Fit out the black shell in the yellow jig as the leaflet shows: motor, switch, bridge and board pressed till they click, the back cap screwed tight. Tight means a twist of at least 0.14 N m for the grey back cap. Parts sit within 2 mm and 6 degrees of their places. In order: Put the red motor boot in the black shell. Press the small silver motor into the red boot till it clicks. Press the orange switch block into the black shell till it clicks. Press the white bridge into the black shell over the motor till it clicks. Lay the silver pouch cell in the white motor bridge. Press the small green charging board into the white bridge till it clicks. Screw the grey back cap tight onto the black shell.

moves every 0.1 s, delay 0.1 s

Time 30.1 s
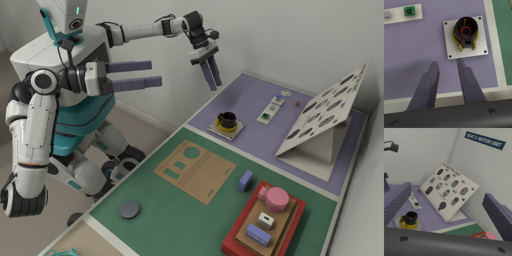C543 R483592406595507531531481407128e402646341 L532649473537589475443500418032e482619554

B556501518
B559501519
B556501518
B550501516
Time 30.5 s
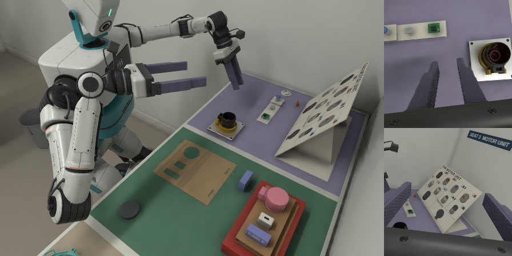C543 R511592406593507536536481409128e434646337 L557650476538589477448500415032e501619554

B539501513
B526500509
B511500503
B503500493
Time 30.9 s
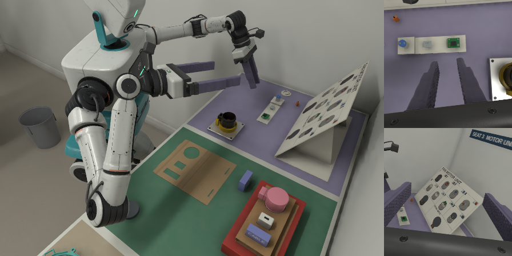C543 R526592407592507538539481410128e450646336 L569650478539590478450500413032e511619555

B503500477
L500500499 B507500460
R501501498 B511499446
L500500498 B513499438
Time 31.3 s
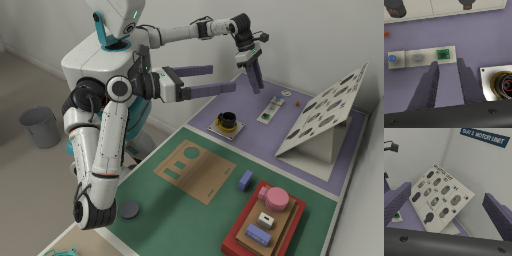C543 R520592396596507528529481406128e438646333 L572650461536589473441500419032e523619544

B514499435
R500500499 B513500437
B511500444
B509500456
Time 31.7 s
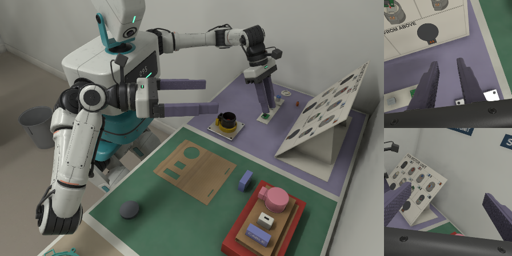C543 R511592376599507510511481402128e417646331 L574650431531589467427500432032e541619521

R500500501 L500500501 B506499471
B502500488
R501500502 L500500502
hold
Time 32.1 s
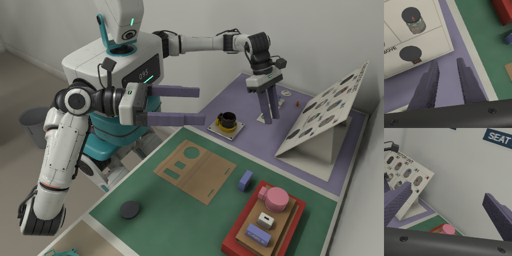C543 R507592371600507504506481402128e412646331 L573649423529589466423500436032e545619514

hold
hold
hold
hold
L505502512501499502504
